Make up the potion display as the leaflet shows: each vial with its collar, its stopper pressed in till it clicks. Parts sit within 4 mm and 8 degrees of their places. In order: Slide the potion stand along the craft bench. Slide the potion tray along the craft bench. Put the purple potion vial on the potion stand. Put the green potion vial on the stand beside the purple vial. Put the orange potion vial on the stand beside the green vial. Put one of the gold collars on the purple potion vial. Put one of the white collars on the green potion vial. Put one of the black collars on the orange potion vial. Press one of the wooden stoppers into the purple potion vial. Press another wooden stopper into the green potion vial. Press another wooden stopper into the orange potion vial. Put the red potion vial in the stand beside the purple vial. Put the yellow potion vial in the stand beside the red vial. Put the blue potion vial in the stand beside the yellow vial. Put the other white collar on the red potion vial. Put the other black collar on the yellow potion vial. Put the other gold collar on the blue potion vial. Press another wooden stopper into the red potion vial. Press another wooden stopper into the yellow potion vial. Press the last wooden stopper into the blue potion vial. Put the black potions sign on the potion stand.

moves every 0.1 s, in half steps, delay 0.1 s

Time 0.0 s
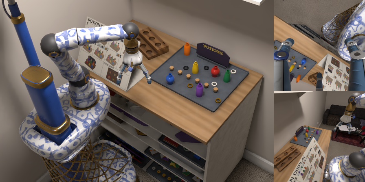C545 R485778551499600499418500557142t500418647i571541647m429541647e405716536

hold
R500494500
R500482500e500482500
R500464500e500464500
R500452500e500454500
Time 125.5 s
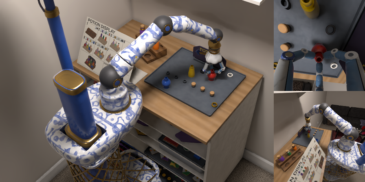C545 R589840613501600500585500553024t500480632i517510632m482510633e520737589

Rt500503500i496498500m504498500
Rt500504500i496498500m505498500
Rt500499500i496497500m502499500
Rt500501499i498498498m503499498
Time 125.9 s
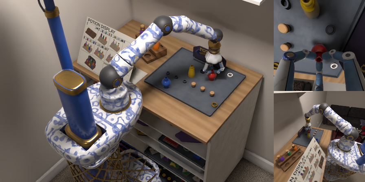C545 R589840613501600500585500553016t500483633i513508633m486508633e520737589

Rt500504497i494496495m507496495
Rt500507496i492496493m509495493
Rt500505497i494497495m507496495
Ri494497496m506497496
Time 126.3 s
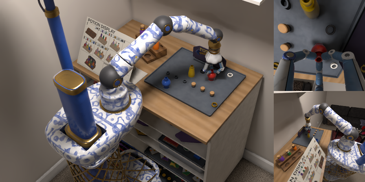C545 R589840613501600500585500553014t500483632i513507632m488507632e520738589

hold
hold
R500496500i493496496m506496496
R500490500
R496464499t500505497i493496495
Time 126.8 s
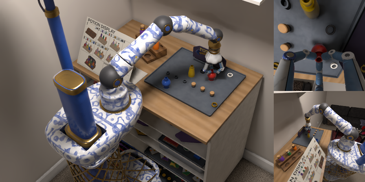C545 R589840613501600500585500553014t500484632i513507632m488507632e520737589

R488438503e476464503
R466422513i492495495m507496495
R443422521t500506496i491495494m508495494
R421436527t500507496m509495494
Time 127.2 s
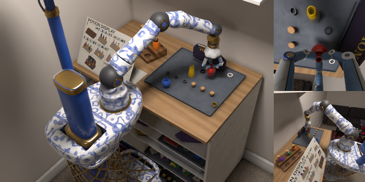C545 R586829615501600500585499553014t500484632i512507632m488506632e515730589

R411454532
R404470535
R400478537
R399486538
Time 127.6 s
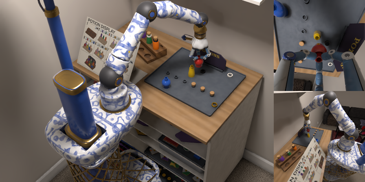C545 R568818621501600500585499553014t500484632i512507632m488506632e501717590

R400492537
R400496539500500503500
R402498541
R404498545
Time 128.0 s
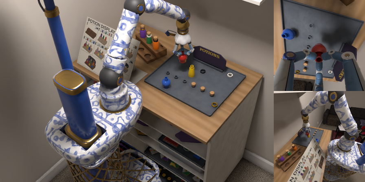C545 R546816630501600500585499553014t500484632i512507632m488506632e488709590

R405498550
R408500557
R413500563
R418498570500500503500
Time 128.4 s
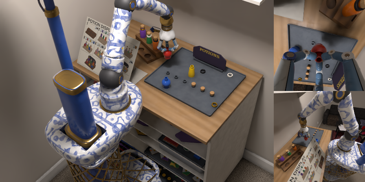C545 R526816640501600500585499553014t500484632i512507632m488506632e479706591

R423498573
R429500579
R432500584
R437500585i491494493m508495494e472534546
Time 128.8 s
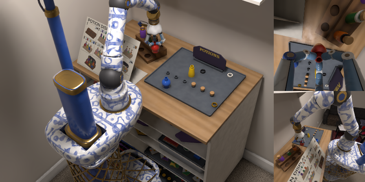C545 R510816656500600500585500553014t500484632i512507632m488506632e472709597

R440500587
R439504589
R440508587
R441514586
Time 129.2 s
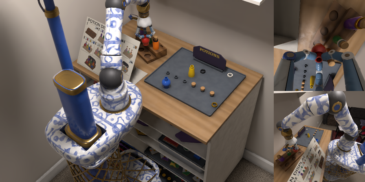C545 R496816675500600499585500553014t500484632i512507632m488506632e467717608

R444520585
R446534582502500501500
R453548572
R469552547
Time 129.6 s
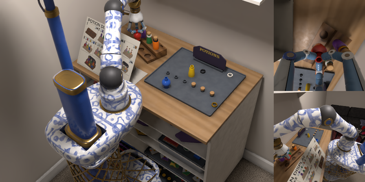C545 R484821693500600499585501553014t500484632i512507632m488506632e463731619

R485550524
R496530509
hold
hold
